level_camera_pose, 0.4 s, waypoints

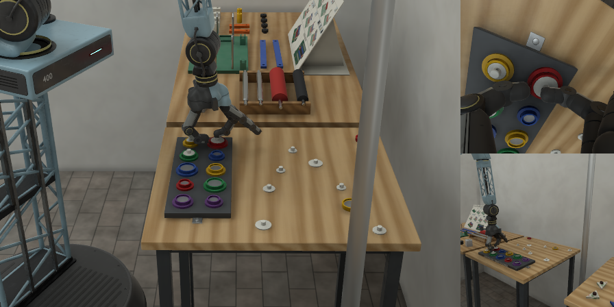R -52 901 1694, 7 100 2, 94 -8 33, 14, tips 0 -23 158, 30 123 159, 0 15 151, -30 124 157. Camera 934, 0 49 87, 100 0 0
R487725673507600502594492533014t500500500i500500500m500500500r500500500

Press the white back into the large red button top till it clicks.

R487724673506600502594494533027i500502498m500514517r500501499
